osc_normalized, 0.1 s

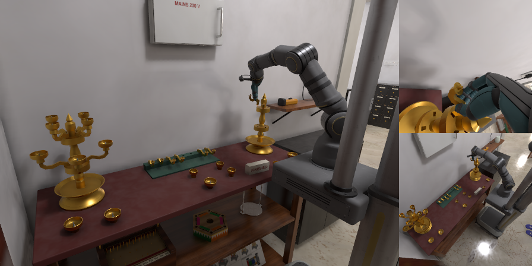R 563 -92 300, -7 -11 -99, 70 -71 3, 4, tips 13 31 104, 20 48 105, 6 48 105. Base. Camera -349 845 523, 80 -51 -32, -53 -85 1

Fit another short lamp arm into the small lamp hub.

[0.000, 0.000, 0.000, 0.000, 0.000, 0.000, 1.00, 0.000, 0.000, 0.000, 0.000, 0.000, 0.000, 0.000, 0.000, 0.000, 0.000, 0.000, 0.000]
